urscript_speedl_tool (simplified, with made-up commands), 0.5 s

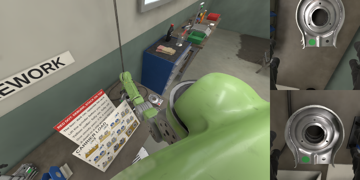R -73 766 516, 0 100 0, 84 0 -54, 126, tips 19 -74 147, 18 74 147, -18 74 147, -18 -74 147. L -703 706 -70, -1 100 2, -93 -2 36, 126, tips 18 75 147, 18 -74 147, -18 -74 147, -18 74 147. Base. Camera 855, 0 80 60, 100 0 0

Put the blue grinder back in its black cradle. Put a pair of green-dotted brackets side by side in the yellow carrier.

right: speedl(in_tool([-0.001, 0.000, 0.000, 0.00, 0.00, 0.00]), a=5)
right: rq_move(0)
right: set_thumb([0.000, 0.000, 0.000])
right: set_index([0.000, 0.000, 0.000])
right: set_middle([0.000, 0.000, 0.000])
right: set_ring([0.000, 0.000, 0.000])
left: speedl(in_tool([0.097, 0.024, 0.110, 0.06, 0.01, -0.06]), a=5)
left: rq_move(0)
left: set_thumb([0.000, 0.000, 0.000])
left: set_index([0.000, 0.000, 0.000])
left: set_middle([0.000, 0.000, 0.000])
left: set_ring([0.000, 0.000, 0.000])
set_base([0.000, 0.000, 0.000])
